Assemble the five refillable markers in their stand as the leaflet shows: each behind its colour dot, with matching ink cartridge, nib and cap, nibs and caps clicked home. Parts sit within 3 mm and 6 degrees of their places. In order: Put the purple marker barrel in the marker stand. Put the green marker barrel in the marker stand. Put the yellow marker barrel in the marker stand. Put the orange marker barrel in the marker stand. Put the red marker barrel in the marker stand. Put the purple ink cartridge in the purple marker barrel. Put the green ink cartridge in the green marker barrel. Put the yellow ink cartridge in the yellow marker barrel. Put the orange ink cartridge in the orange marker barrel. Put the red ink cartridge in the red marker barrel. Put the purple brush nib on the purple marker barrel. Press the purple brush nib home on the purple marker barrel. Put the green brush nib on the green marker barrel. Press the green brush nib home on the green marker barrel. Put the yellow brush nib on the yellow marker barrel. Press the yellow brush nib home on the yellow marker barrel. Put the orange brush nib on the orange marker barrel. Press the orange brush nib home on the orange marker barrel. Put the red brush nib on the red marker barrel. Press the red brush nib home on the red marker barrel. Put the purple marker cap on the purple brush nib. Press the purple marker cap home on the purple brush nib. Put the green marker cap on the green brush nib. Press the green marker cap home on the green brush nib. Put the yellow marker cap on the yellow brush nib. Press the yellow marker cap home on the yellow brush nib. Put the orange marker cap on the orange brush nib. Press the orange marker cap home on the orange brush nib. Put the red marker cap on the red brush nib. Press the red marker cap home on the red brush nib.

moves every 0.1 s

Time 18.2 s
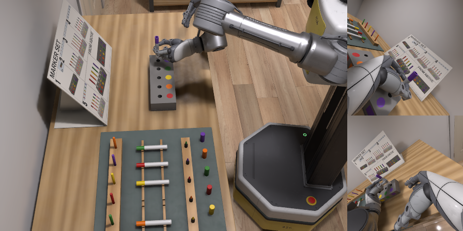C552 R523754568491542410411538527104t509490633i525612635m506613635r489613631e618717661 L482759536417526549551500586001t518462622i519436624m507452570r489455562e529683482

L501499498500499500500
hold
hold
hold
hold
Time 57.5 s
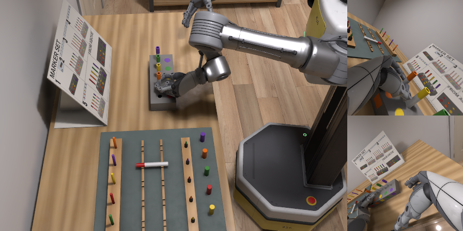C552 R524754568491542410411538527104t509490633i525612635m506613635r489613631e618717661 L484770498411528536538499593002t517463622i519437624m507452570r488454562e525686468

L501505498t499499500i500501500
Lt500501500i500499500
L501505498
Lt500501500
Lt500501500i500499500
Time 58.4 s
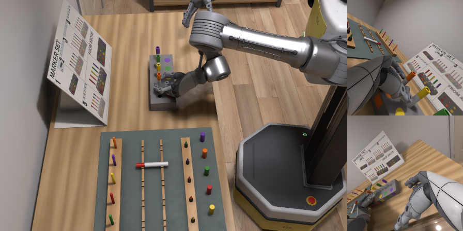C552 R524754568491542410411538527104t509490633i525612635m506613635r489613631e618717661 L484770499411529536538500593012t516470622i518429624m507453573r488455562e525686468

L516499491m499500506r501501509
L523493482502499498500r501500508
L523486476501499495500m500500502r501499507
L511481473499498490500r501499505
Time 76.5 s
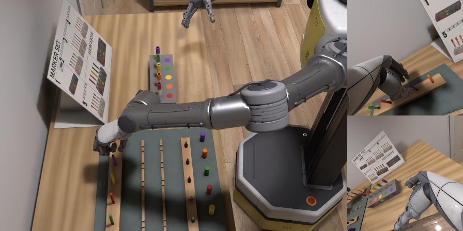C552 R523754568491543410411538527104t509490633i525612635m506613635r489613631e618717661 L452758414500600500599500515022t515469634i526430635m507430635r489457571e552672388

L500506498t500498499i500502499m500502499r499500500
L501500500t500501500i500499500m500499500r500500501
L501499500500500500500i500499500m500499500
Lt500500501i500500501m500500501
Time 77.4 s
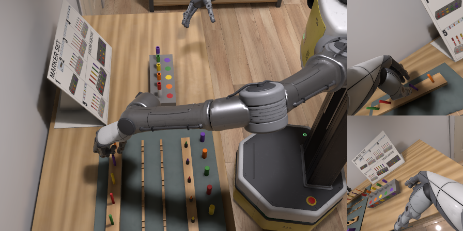C552 R524754568491543410411538527104t509490633i525612635m506613635r489613631e618717661 L452759414500600500599500515021t515468635i526431636m507431636r489457572e552673388

L502498501
hold
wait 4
L500505500
L500512500
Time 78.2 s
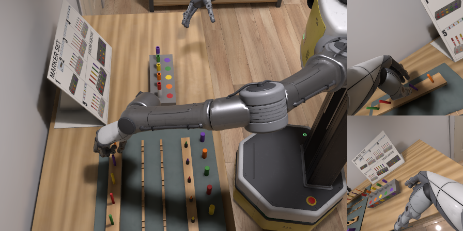C552 R524754568491543410411538527104t509490633i525612635m506613635r489613631e618717661 L452759414500600500599500515021t515468635i526431636m507431636r489457572e552674388

L500516499
L501515499t500497500i500503500m500503500
L502510500t501494500i500507500m500506500
L501505500m500506500
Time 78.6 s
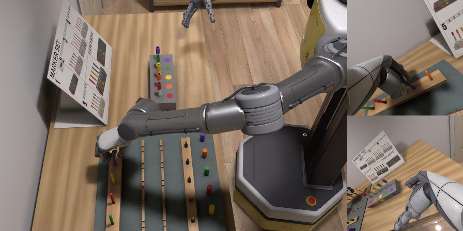C552 R523754568491543410411538527104t509490633i525612635m506613635r489613631e618717661 L452765414500600500599500515015t516466635i526434636m507434636r489457572e550676388

L501501500t501495500i500507500m500506500
Lt501495500i500507500m500506500
Lt501495500i500507499m500506499
Lt501495500m500506499
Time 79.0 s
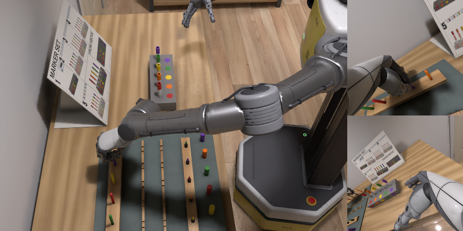C552 R523754568491543410411538527104t509490633i525612635m506613635r489613631e618717661 L452766414500600500599500515001t517459635i526443636m507441636r489457572e550677388

Lt500499499m500501499
Lt500495498i499503499m500502499r500500498
Lr500500497
Lr500500497
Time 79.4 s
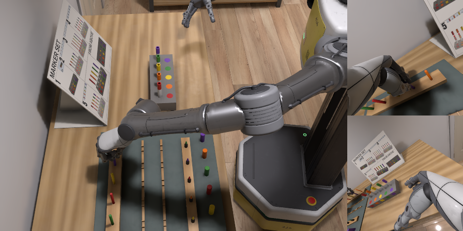C552 R523754568491543410411538527104t509490633i525612635m506613635r489613631e618717661 L452766414500600500599500515000t517459634i526444635m507442635r489456571e550677388

L502498500r500500497
L502491500r500499497
L501482500
L501472501
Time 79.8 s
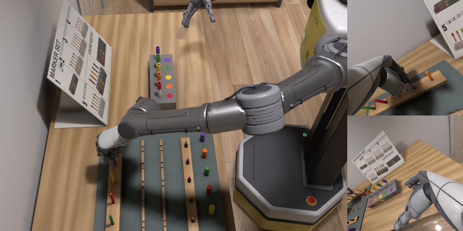C552 R523754568491543410411538527104t509490633i525612635m506613635r489613631e618717661 L452763414500600500599500515000t517459634i526445635m507442635r489456566e551675388

L502466502
L503458507e506482502
L505453515500502500500e506478504
L509458529500503500500
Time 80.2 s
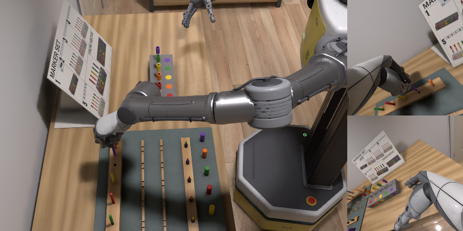C552 R523754568491543410411538527104t509490633i525612635m506613635r489613631e618717661 L452747417499600500599501514000t517458634i526445635m507442635r489456566e554668388

L513469541500505500500
L515481551499506500500
L516488554500506499500
L517492556500506499500
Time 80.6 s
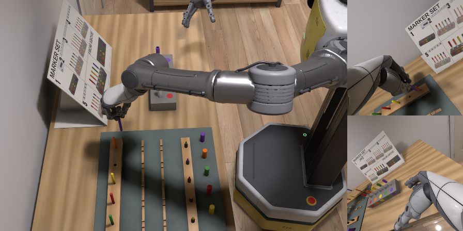C552 R524754568491543410411538527104t509490633i525612635m506613635r489613631e618717661 L458738436499600500600501507000t517458634i526445635m507442635r489456566e554661392

L517492555500507500500e489487523
L518492556500507500500
L518492556500506500500
L517493556500506499500
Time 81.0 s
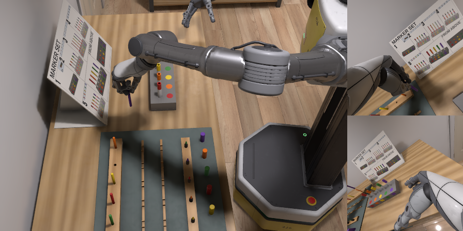C552 R524754568491543410411538527104t509490633i525612635m506613635r489613631e618717661 L464734459499600499600501498000t517458634i526445635m507442635r489456566e550656401

L516494555501506499500
L517495555501507500500e487491532
L517496555500507500500
L517497555500507500500
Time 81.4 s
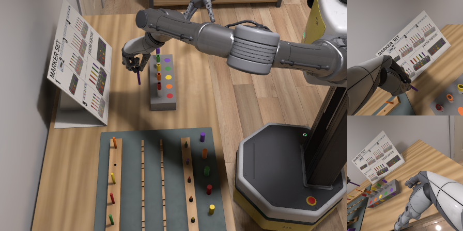C552 R523754568491543410411538527104t509490633i525612635m506613635r489613631e618717661 L470733483500600500599500488000t517458634i526445635m507442635r489456566e545651414

L517498555501506500500
L517499555501506500500t500496499i500501500m500503499r500500499e489497538
L517499554500506500500e490497541
L517499555500507500500e490499541
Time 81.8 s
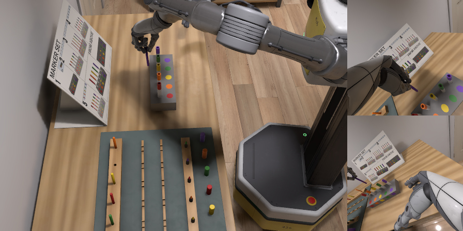C552 R523754568491543410411538527104t509490633i525612635m506613635r489613631e618717661 L476733506500600499598500480000t517458634i526444636m507443636r489455565e540649429

L517499555501507500500e491501540
L517501552501506500500
L515503548501505500500
L511507534501504500500
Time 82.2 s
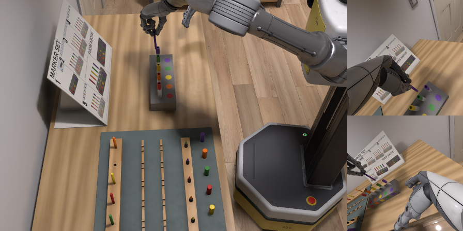C552 R524754568491542410411538527104t509490633i525612635m506613635r489613631e618717661 L482733528500600500596500471000t517458634i526444636m507443636r489456565e537650445

L507512519501503501500
L504509507
hold
L501498499500500500500
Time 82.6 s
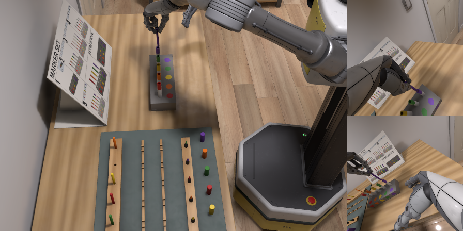C552 R523754568491543410411538527104t509490633i525612635m506613635r489613631e618717661 L483737534500600500595500469000t517458634i526444636m507443636r489456565e536651450

hold
L501499499
hold
hold
